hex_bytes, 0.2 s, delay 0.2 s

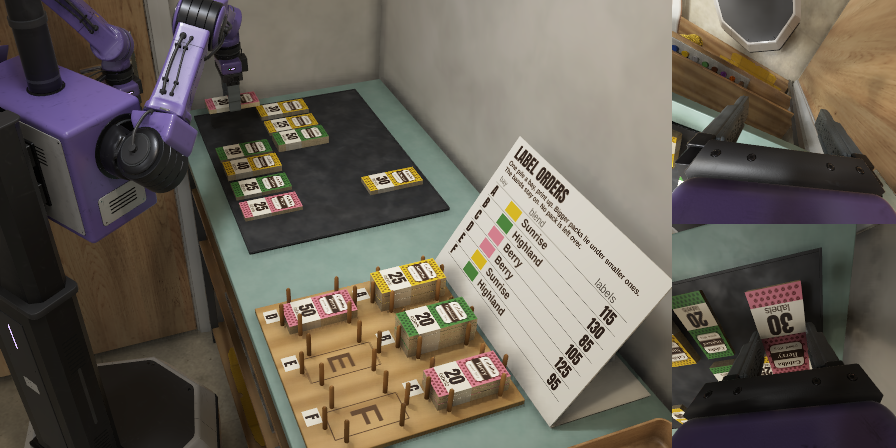R -262 898 1656, 1 100 1, -33 0 94, 57. L -493 897 1524, 0 100 0, -64 0 77, 94. Base. Camera 1831, 0 62 79, 100 0 0

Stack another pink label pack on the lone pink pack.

7125C27D5800800800803800800800800800800000800800800
